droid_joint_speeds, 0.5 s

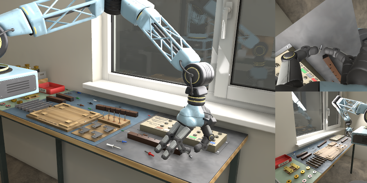R joints 23 68 -52 94 61 51 116, 430 -607 29, -7 -3 -100, -82 57 4, 15, tips 0 -20 158, 30 125 157, 0 18 160, -30 122 159. Torso joints 513. Camera -450 -945 509, 80 53 -27, 55 -83 2

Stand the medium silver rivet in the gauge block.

[0.02, 0.05, 0.05, -0.01, 0.04, -0.05, -0.03, 0.90, 0.000, 0.000, 0.000, 0.000, 0.000, 0.000, 0.000, 0.000, 0.000, 0.000, 0.000, 0.000, 0.000]
